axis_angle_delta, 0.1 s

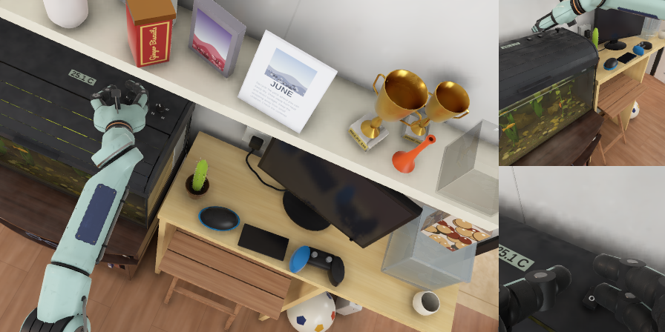R 903 72 1160, 78 39 -49, 45 -89 1, 20, tips 0 -22 177, 15 20 178, -15 23 179. L 391 316 1263, 67 -63 -40, -65 -75 8, 152, tips 0 92 177, 15 -91 178, -15 -91 178. Camera 334 -268 2243, 43 -2 -90, 35 -92 19

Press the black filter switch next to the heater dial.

right position: -3.2 -1.0 1.0; rotation: 0.01 -0.10 -1.00 5.0; gripper: 3.8; thumb: 0.0 -1.1 0.0; index: 0.0 1.2 0.0; middle: 0.0 0.9 -0.1
left position: 0.0 0.0 0.0; rotation: 0.03 -0.64 0.76 0.1
